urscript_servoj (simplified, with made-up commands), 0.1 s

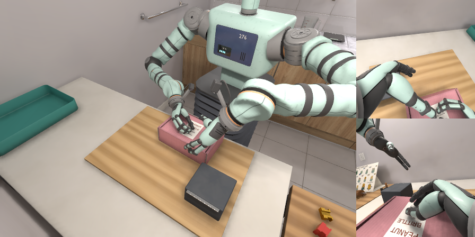R joints 38 35 -56 113 19 -33 107, 429 66 103, -1 87 -49, 97 13 21, 13, tips 13 26 105, 18 52 105, 4 53 105. L joints 76 70 -65 100 119 -66 99, 515 151 209, -27 -73 -63, -81 -18 55, 81, tips 13 11 103, 18 -90 104, 3 -90 105. Torso joints 287. Base. Camera 828 366 600, -55 -50 -67, -68 73 2
right: servoj([0.6612, 0.6051, -0.9766, 1.9767, 0.3322, -0.5782, 1.8730])
right: rq_move(213)
right: set_thumb([0.013, 0.026, 0.105])
right: set_index([0.018, 0.052, 0.105])
right: set_middle([0.004, 0.053, 0.105])
left: servoj([1.3274, 1.2136, -1.1381, 1.7491, 2.0783, -1.1597, 1.7336])
left: rq_move(0)
left: set_thumb([0.013, 0.011, 0.103])
left: set_index([0.018, -0.090, 0.104])
left: set_middle([0.003, -0.090, 0.105])
set_torso([0.287])
set_base([0.000, 0.000, 0.0000])

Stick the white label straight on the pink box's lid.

right: servoj([0.6932, 0.6668, -0.9526, 2.0552, 0.4085, -0.6316, 1.8963])
right: rq_move(175)
right: set_thumb([0.013, 0.018, 0.104])
right: set_index([0.018, 0.060, 0.105])
right: set_middle([0.003, 0.061, 0.105])
left: servoj([1.3284, 1.2166, -1.1379, 1.7551, 2.0764, -1.1588, 1.7377])
left: set_index([0.018, -0.089, 0.104])
